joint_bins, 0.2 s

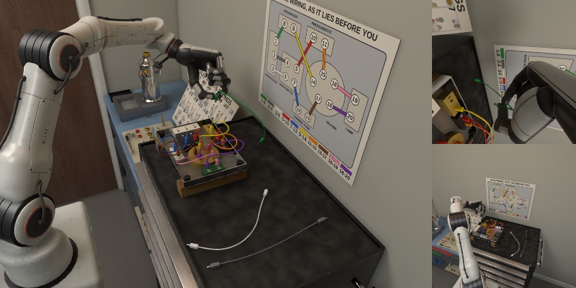R joints -43 30 77 -91 94 10, 655 236 183, 4 -79 -61, 100 5 0, 0, tips 25 52 154, 26 78 157, 9 64 90, -15 61 81, -31 59 73. Torso joints 527. Base. Camera 238 -651 740, 34 72 -60, 91 -42 0

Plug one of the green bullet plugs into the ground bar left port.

124 133 141 128 125 150 0 128 128 128 128 128 128 128 128 127 128 128 128 128 128 128 128 128 128 128
